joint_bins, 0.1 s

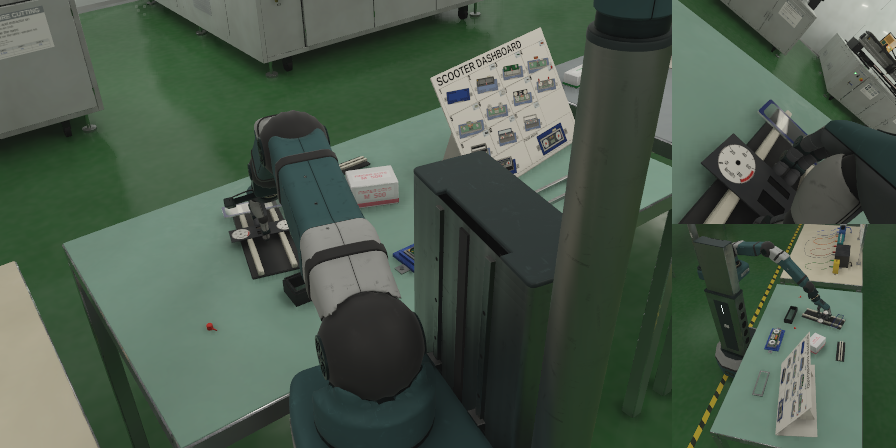R joints 95 70 58 13 -1, 7 -747 26, -1 -2 -100, -8 -100 2, 43, tips 15 17 125, 24 75 126, 7 75 126. Torso joints 662. Base. Camera 259 515 871, -26 -79 -56, -93 36 -7

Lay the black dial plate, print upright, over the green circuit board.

128 124 132 128 128 77 128 128 128 128 128 128 128 128 128 128 128 128 128
